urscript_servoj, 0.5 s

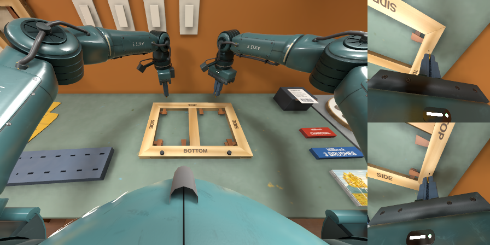R joints 102 18 -109 56 -72 84 -89, 604 -156 891, 1 0 -100, 84 55 0, 3. L joints 105 5 -122 47 -57 80 137, 607 83 889, 0 -1 -100, 98 21 0, 3. Torso joints 291. Base. Head 0 47. Camera 109 -1 1218, 68 0 -73, 0 -100 0
servoj([1.7817, 0.3194, -1.9006, 0.9698, -1.2638, 1.4694, -1.5489]) # right
rq_move(249) # right
servoj([1.8404, 0.0893, -2.1247, 0.8158, -0.9953, 1.3887, 2.3849]) # left
rq_move(249) # left
set_torso([0.291])
set_base([0.000, 0.000, 0.0000])
set_head([0.0000, 0.8218])

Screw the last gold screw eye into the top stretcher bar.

servoj([1.7830, 0.3206, -1.9007, 0.9733, -1.2642, 1.4690, -1.5468]) # right
rq_move(255) # right
servoj([1.8422, 0.0913, -2.1247, 0.8204, -0.9955, 1.3872, 2.3870]) # left
rq_move(255) # left
set_base([0.006, -0.017, 0.0000])
